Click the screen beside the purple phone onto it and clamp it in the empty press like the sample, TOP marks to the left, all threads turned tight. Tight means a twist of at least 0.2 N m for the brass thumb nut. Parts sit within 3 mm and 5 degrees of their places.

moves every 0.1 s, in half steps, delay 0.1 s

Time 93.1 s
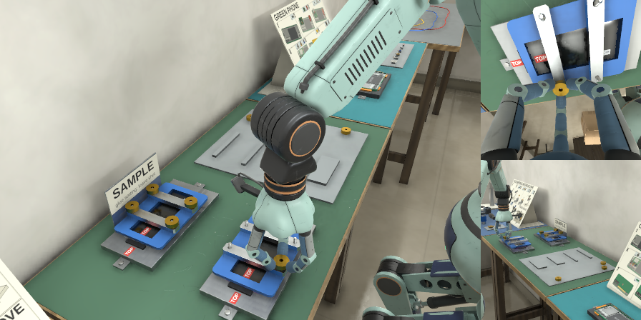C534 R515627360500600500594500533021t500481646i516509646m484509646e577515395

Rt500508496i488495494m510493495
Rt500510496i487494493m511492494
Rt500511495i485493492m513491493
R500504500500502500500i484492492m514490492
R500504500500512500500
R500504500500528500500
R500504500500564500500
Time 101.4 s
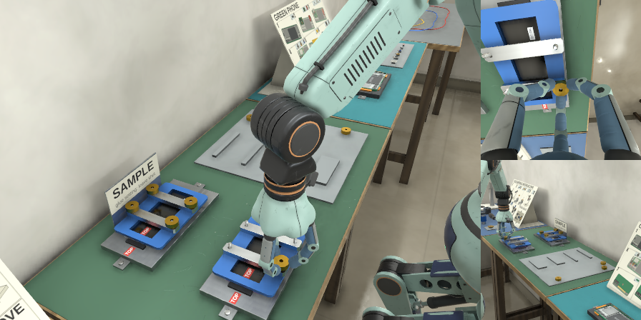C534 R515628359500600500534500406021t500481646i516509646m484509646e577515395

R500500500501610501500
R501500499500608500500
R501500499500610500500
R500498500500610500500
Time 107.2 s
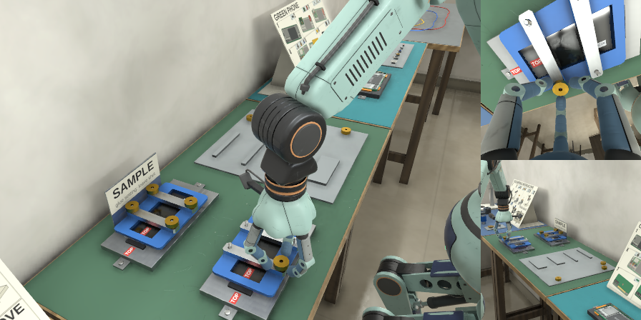C534 R515627359500600500597500525031t500476647i521512647m480512647e577515395

hold
hold
Rt500505500i495497500m505497500
R500502500500502500500
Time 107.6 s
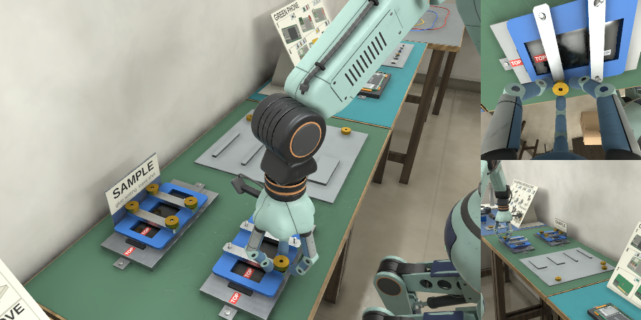C534 R515627360500600500594500534029t500478647i520511647m480511647e577515395

R500502500500504500500t500505500i495497500
R500502500500504500500t500501499i498499499m501499499
R500500500500510500500t500506497i492496496m507496496
R500502500500524500500t500511495i486492492m513493493
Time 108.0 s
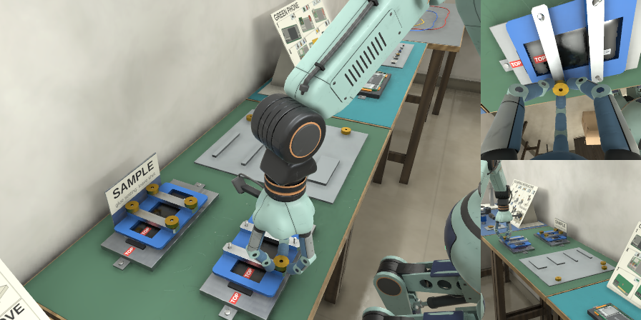C534 R515628360500600500595500531024t500480647i517510647m483510647e577515395

R500500500500558500500t500514494i483490491m516491492
R500500500500592500500t500511495i486492492m512492493
R500500500500606500500t500510496i488493494m510493495
R500500500501610501500t500511495i486493493m512492494
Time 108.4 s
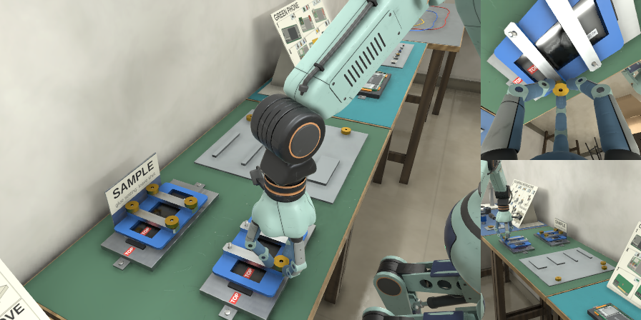C534 R515628359500600500598500481021t500481646i516509646m485509646e577515395

R500500500501610501500t500512495i484492492m514491493
R500500500500610500500t500513494i484491491m515491492
R500500500500610500500
R500500500500610500500
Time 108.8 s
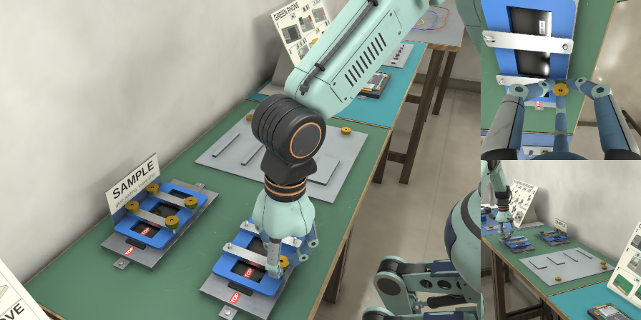C534 R515628359500600500553500415021t500481646i516509646m485509646e577515395

R500500500500610500500
R501498501500610500500
R501498501500610500500
R501500499500610500500
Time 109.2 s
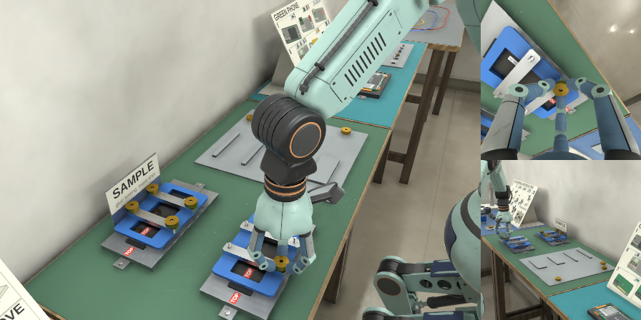C534 R515628360500600500473500404021t500481646i516509646m484509646e577515395

R501500499500610500500
R501498499500610500500
R501498499500610500500
R501500499500610500500
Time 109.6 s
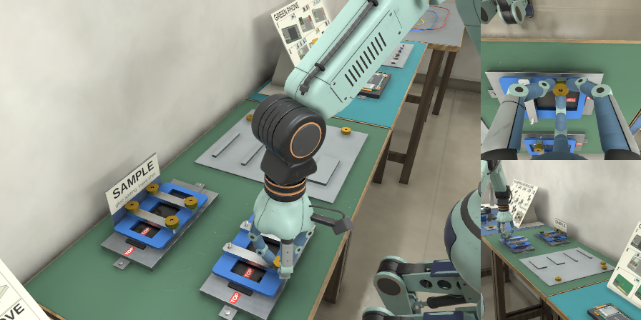C534 R515628360500600500411500455021t500481646i516509646m484509646e577515395

R501500499500608500500
R501498499500610500500
R501498499500610500500
R501498499500610500500
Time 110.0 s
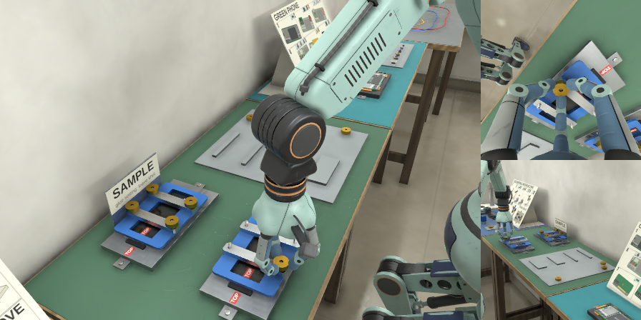C534 R515628360500600500406500535021t500482646i516509646m484510646e577515395

R501498499500610500500m515489491
R500498500500612500500
R500498500501612501500
R501498499501610501500
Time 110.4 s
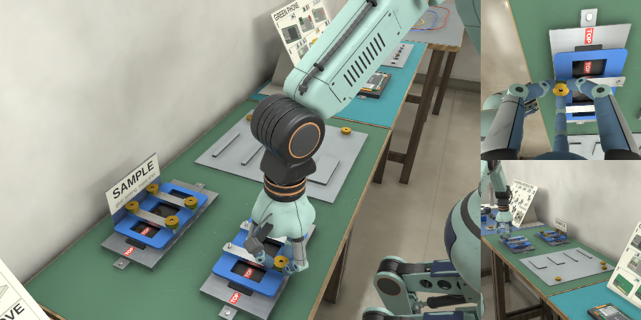C534 R515628360500600500472500596021t500482646i516509646m484509646e577515395

R501498499500610500500
R500498500500610500500
R500498500501610501500
R500498500501602501500
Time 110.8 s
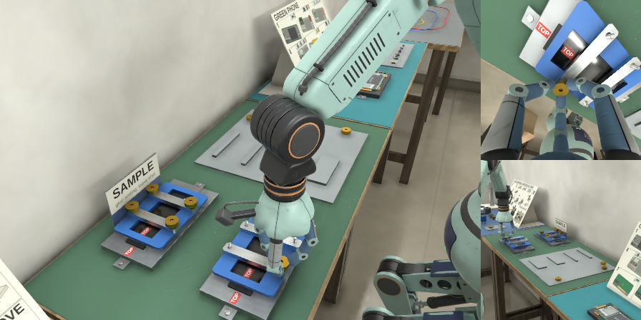C534 R515628360500600500542500591021t500482646i516509646m484509646e577515395

R500498500500566500500
R500498500500524500500
Rt500510495i487491493m513492493
Rt500508497i490493495m510493495
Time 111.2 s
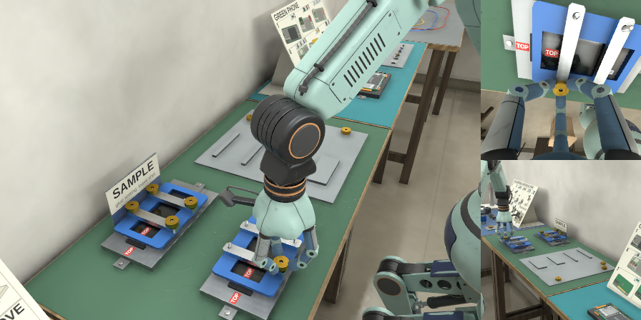C534 R515628360500600500574500567021t500482646i516509646m484509646e577515395

hold
Rt500509496
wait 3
R500498500500488500500t500505498i495496497m505497497
R500498500500472500500t500499500i499500500m501500500
R500498500500436500500t500498500i502501500m498501500
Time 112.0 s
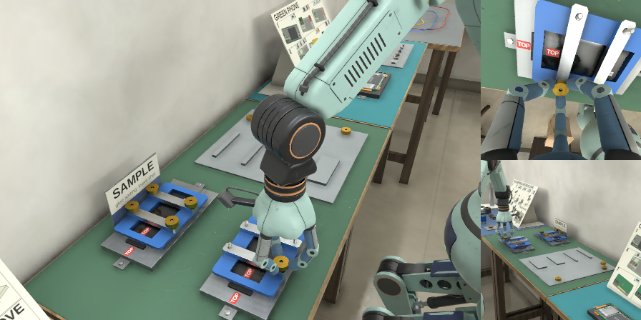C534 R515628360500600500569500572022t500481646i516510646m484509646e577515395

R500498500500400500500t500496500i504501500m497502500
R500498500499384499500
R500500500499382499500
R500502500500382500500i501501500m498501500
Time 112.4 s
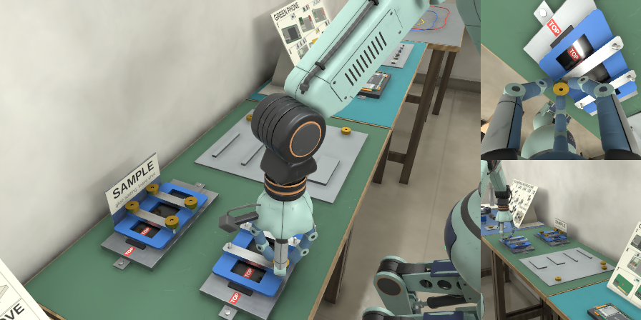C534 R515627360500600500503500600029t500477647i520511647m481511647e577515395

R500500500500382500500
R500500500499380499500m499501500
R500500500499380499500
R500500500500382500500
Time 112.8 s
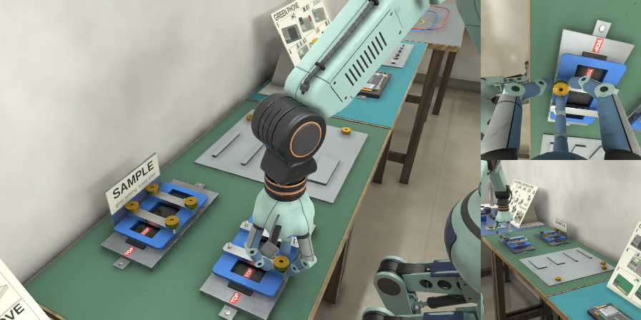C534 R515628360500600500418500557031t500476647i520512647m479512647e577515395

R500500500500382500500
R500500500499382499500
R500500500499380499500
R500500500500382500500
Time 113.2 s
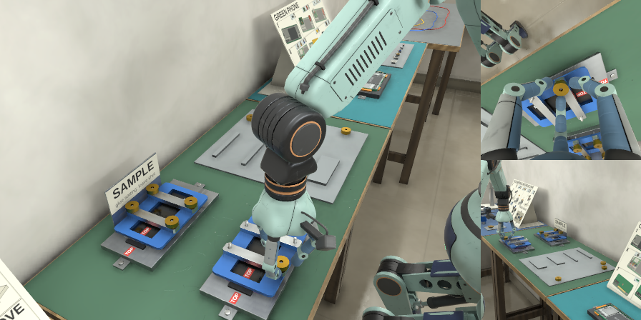C534 R515627360500600500401500483031t500476647i520512647m479512647e577515395

R500500500500382500500
R500500500500382500500
R500500500500380500500
R500500500500382500500
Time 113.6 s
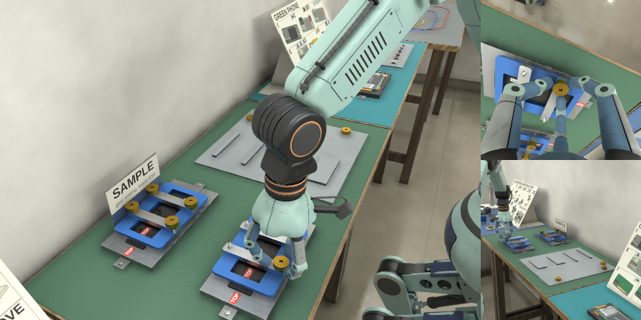C534 R515627360500600500461500408031t500476647i520512647m479512647e577515395

R500500500500382500500
R500500500500382500500
R500500500500382500500
R500500500500380500500
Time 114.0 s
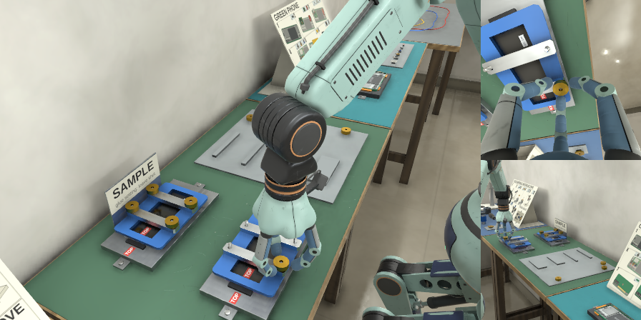C534 R515627360500600500537500407031t500476647i520512647m479512647e577515395

R500500500500382500500
R500500500501380499500
R500500500500380500500
R500500500499382499500
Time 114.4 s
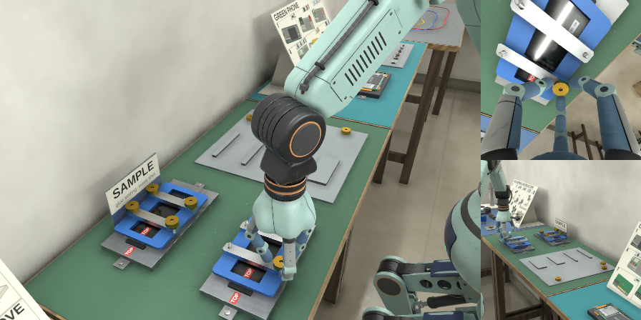C534 R515627360500600500596500471031t500476647i520512647m479512647e577515395

R500500500500390500500
R500500500500430500500
R500500500500476500500
hold
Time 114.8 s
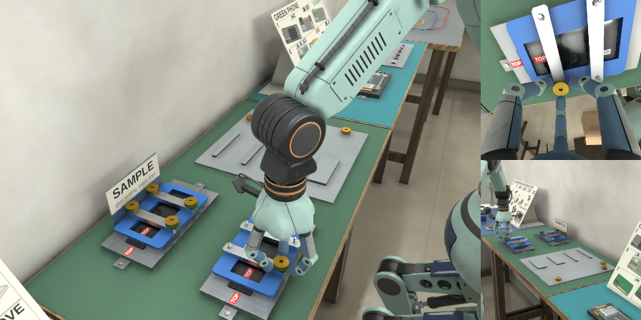C534 R515627360500600500594500534031t500476647i520512647m479512647e577515395

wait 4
R500502500
hold
hold
hold
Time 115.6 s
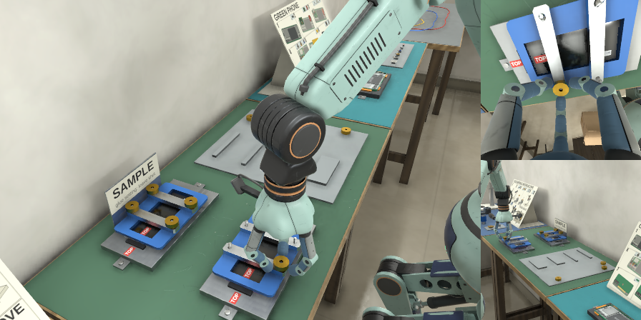C534 R515628360500600500594500534031t500476647i520512647m479512647e577515395

Rt500505500i496498500m504498500
R500502500500502500500
Rt500505500i496497500m504498500
R500500500500504500500t500501500i496497500m504497500
R501500499500512500500i499499499m501499499
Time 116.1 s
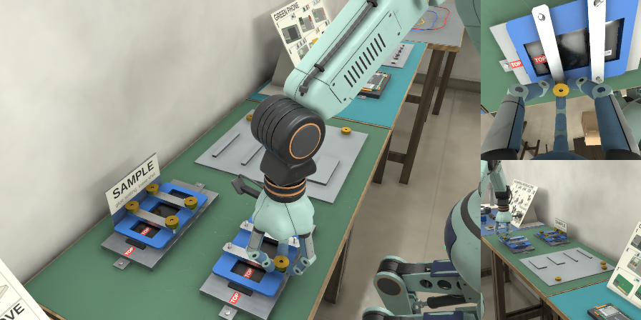C534 R515628360500600500595500532024t500480647i517510647m483510647e577515395

R501500499500524500500t500506497i493496496m507496496
R500500500500560500500t500512495i486493493m512493493
R500500500500598500500t500514494i482492491m515491492
R500500500500616500500
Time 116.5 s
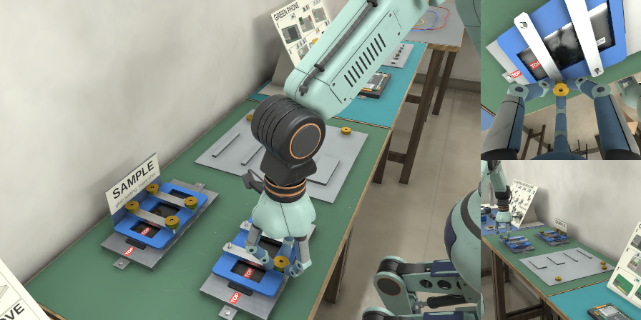C534 R515628359500600500600500499021t500481646i517509646m484510646e577515395

R500500500500618500500t500513494m514491492
R500498500500618500500
R500498500500618500500
R501500499500620500500
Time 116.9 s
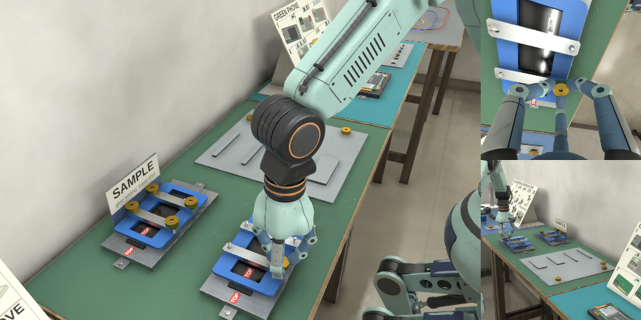C534 R515628360500600500563500422021t500482646i516509646m484509646e577515395

R501500499500620500500
R500498500501618499500
R500498500501620499500
R501500499500618500500
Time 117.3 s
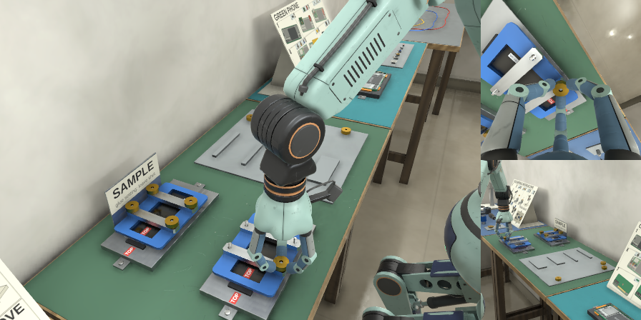C534 R515628360500600500479500402021t500482646i516509646m484509646e577515395

R501498499501618501500
R500498500500618500500i485491492
R500500500500618500500
R500498500500618500500
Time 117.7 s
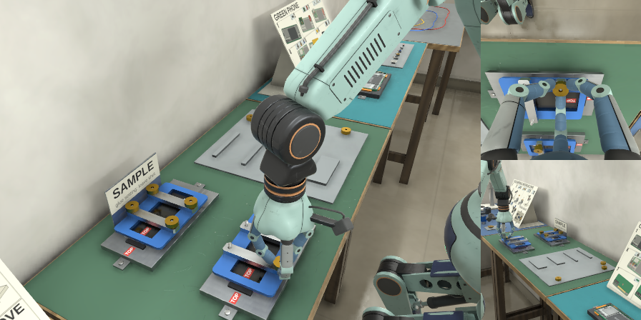C534 R515628360500600500411500455021t500482646i516509646m484509646e577515395

R501498499501618501500
R500498500501618501500
R500498500500618500500
R500498500500618500500
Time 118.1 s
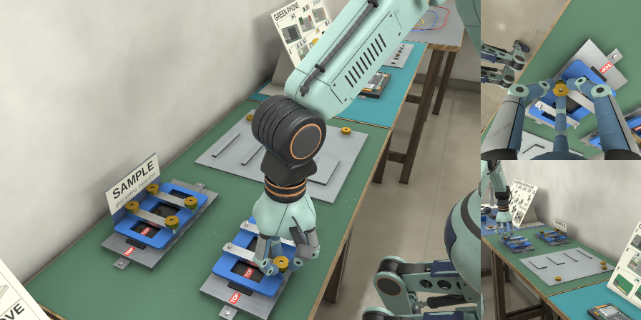C534 R515628360500600500409500541021t500482646i516509646m484509646e577515395

R500498500500618500500
R501498499501618501500
R501498499501620501500
R500498500500618500500
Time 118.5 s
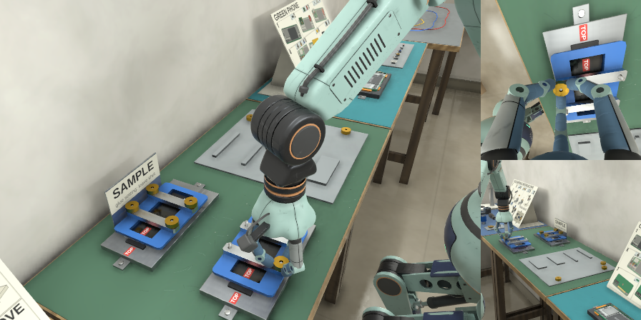C534 R515628359500600500474500597021t500482646i516509646m484510646e577515395

R500498500500618500500
R500498500501618501500
R500498500501610501500
R501498499500568500500
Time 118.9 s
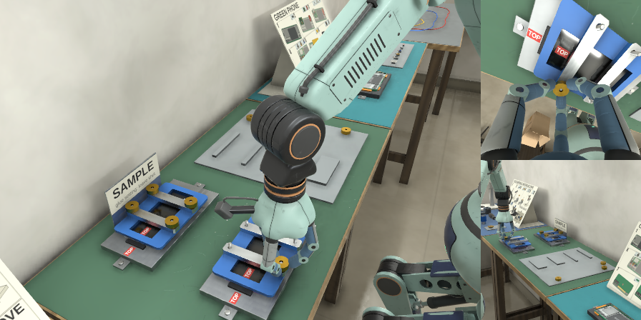C534 R515628360500600500565500576021t500482646i516509646m484510646e577515395

R501498499500526500500
Ri484491491m513490493
hold
Rt500510496i487493494m510492495
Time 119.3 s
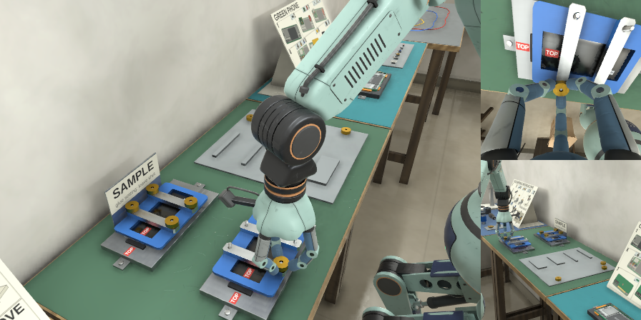C534 R515628359500600500574500567021t500482646i516509647m484509646e577515395

Rt500503498i496498498m504498498
R500496500t500499500i501500500m499501500
Rt500497500i503501500m497502500
R501494501t500496500i504502500m496502500
R501482501
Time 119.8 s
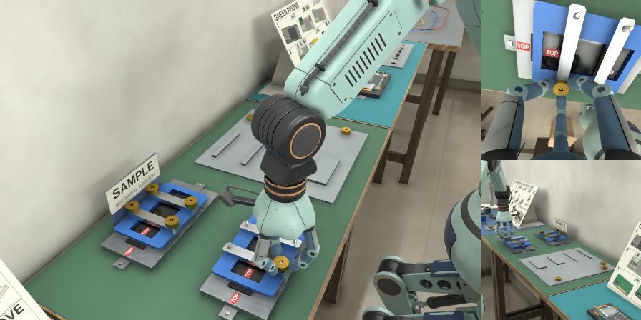C534 R515628359500600500574500568025t500480647i518510647m483511646e577515395

R504472507499496501500t500497500i502502500
R514474530500484506500
R528482558501474513500m499500500
R537488580501464518500
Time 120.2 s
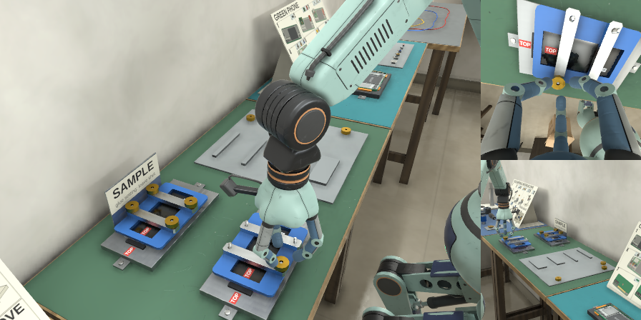C534 R517623364497600500568502573032t500476647i521512647m480512646e584510400

R544490593502458520500
R546492596505458520500
R546492596506458522500
R545492594509460519500
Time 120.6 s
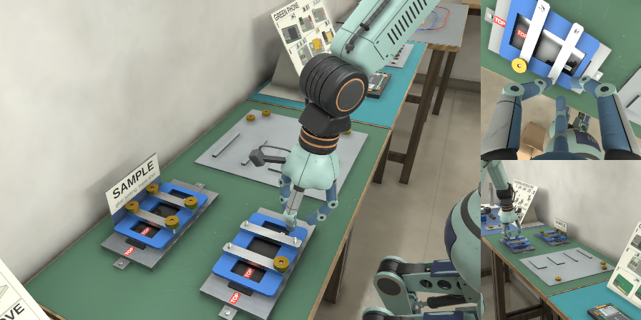C534 R525621381483599498546509589033t500476647i521512647m479512646e596503408

R543494596512462513500
R544498596514466506500
R542500594515472502500
R542500594516474499500
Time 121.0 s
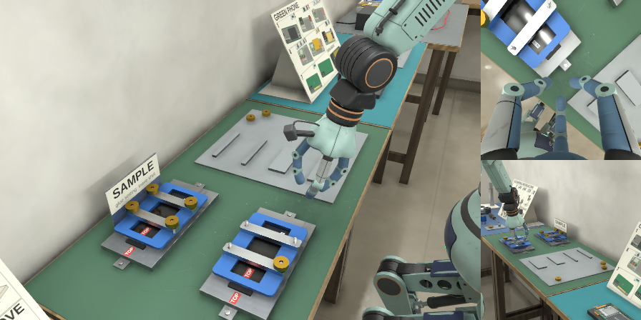C534 R534620402473596499518506598033t500476647i521512647m479512646e611498415

R542500594516476497500
R542502594516478494500
R541502595516478494500
R542502597516476494500
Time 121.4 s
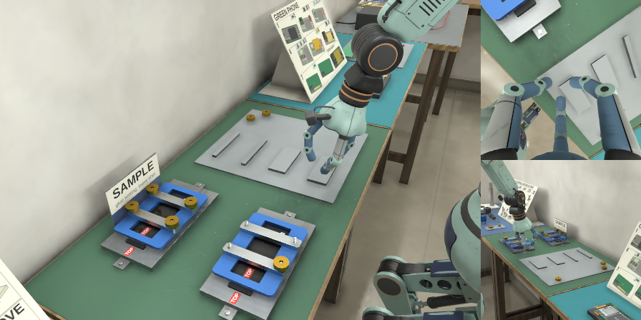C534 R544620426474596505497494600033t500476647i521512647m479512646e620496415

R542502597515476492500
R541504595510478491500
R541508595508478488500
R539514597504476483500
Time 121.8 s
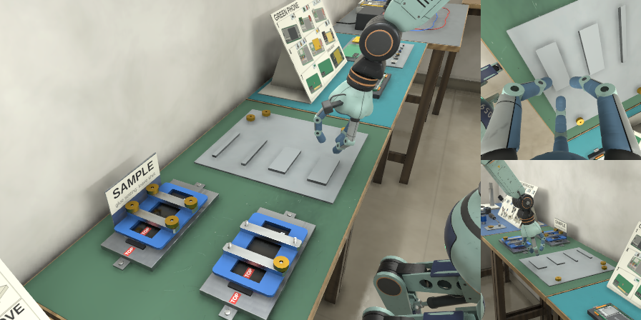C534 R552620444477597509481486597033t500476647i521512647m479512646e621496414

R541518598499476482500
R539520597497476481500
R537520591495478480500
R531518582495480483500
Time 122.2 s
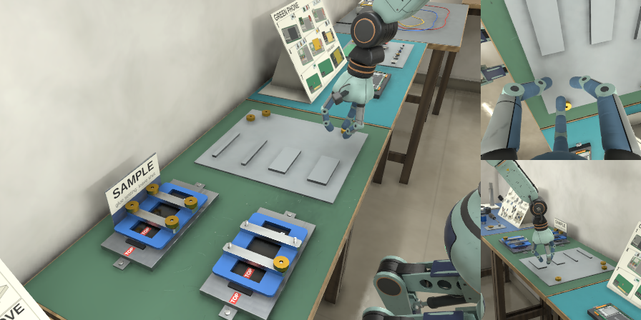C534 R562624465487599506462490592033t500476647i521512647m479512646e612498420

R529516574495482486500
R524514559496486487500
R519514548499488490500
R510516526499494496500
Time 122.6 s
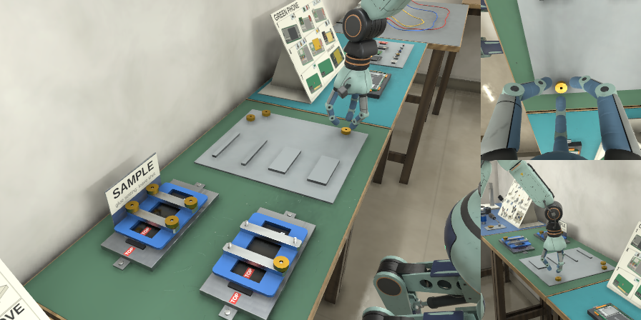C534 R569627481497600501449498586033t500476647i521512647m479512646e606503431

R504518510500498497500
hold
R499504499
hold
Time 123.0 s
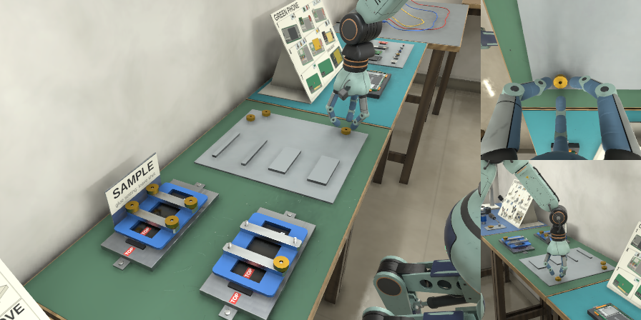C534 R570630485500600500447500585033t500476647i521512647m479512646e603504435

hold
hold
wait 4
R501512499
R501524499
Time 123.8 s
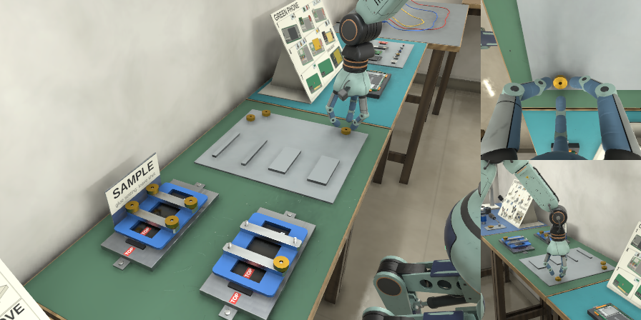C534 R570631484500600500447500585033t500476647i521512647m479512646e603505435

R500526500
R500520500
R500512500
hold
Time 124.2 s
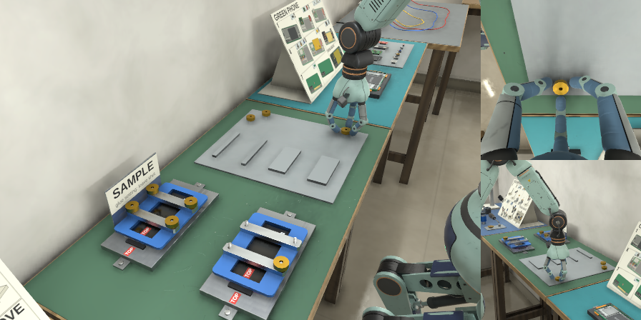C534 R570636484500600500447500585033t500476647i521512647m479512646e601506438

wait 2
Rt500505500i495497500m504498500
hold
Rt500505500i495497500m504498500
Rt500505500i495497499m504498500
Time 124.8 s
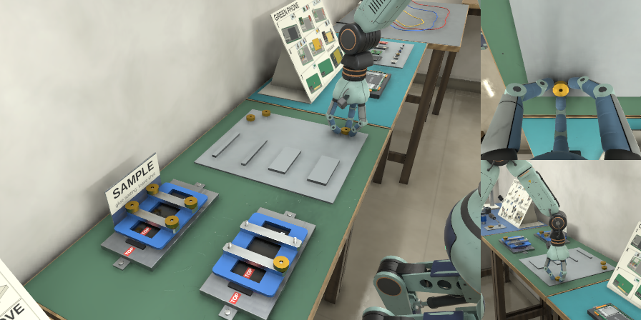C534 R570636484500600500447500585025t500480647i518510647m482511647e601506438

Rt500501500i498499499m501499500
Rt500505497i492495496m507496496
Rt500510495i486492493m514492493
Rt500513494i483490491m517491491
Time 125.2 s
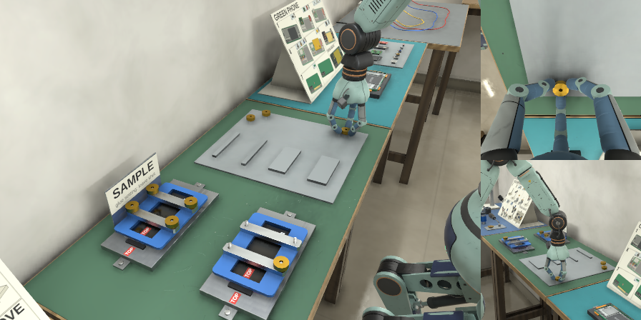C534 R570636484500600500447500585022t500481646i516509647m483510646e601506438

R500496500i484491491m516491491
R500490500
R500482500m515491492
R500476500
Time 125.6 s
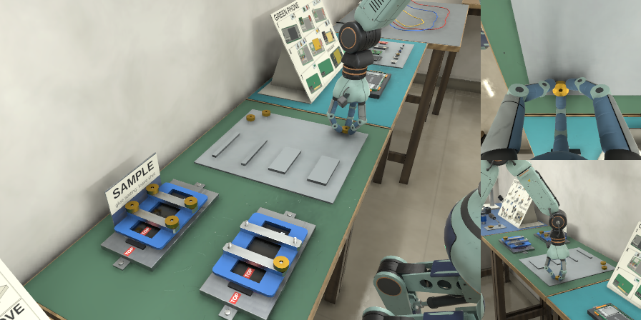C534 R570635484500600500447500585021t500482646i516509646m484509646e601506437

R500474500
R500480500
R500488500
hold
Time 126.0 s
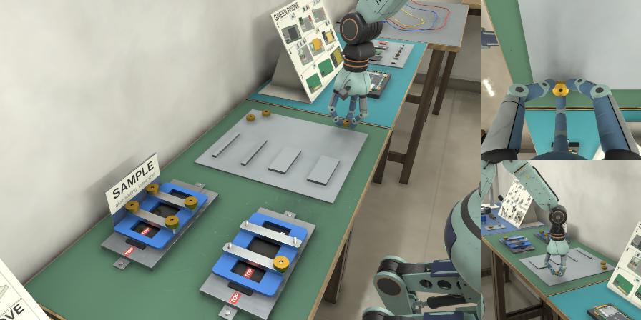C534 R570630484500600501447500585021t500482646i515509646m484509646e604504434

R500498500
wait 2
R492496488500486503500
R483492475503468506500
R475488461508448509500
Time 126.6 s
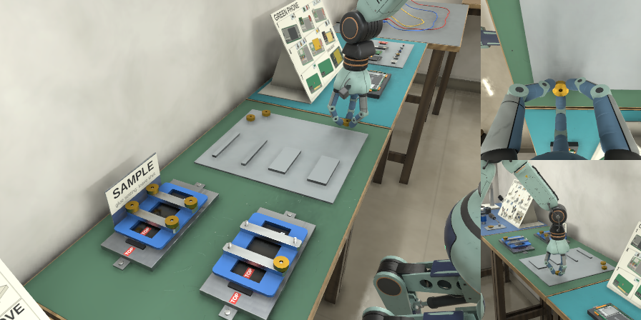C534 R569629483499600500443499582021t500482646i515509646m484509646e604504433

R467484449509432510500
R456478437515418511500
R451476428518408511500
R450476424522402510500
